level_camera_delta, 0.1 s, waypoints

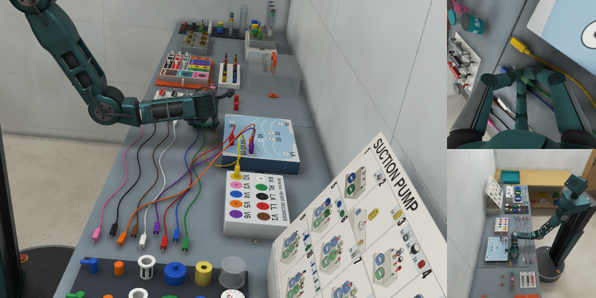R -6 687 1434, 1 81 59, -2 59 -81, 8, tips 0 -9 152, 12 7 152, -13 7 151. Base. Camera 705, 4 48 88, 100 -9 0

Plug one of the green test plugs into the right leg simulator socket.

R500476500500501500492t500507496i489494494m510494495 B500500500
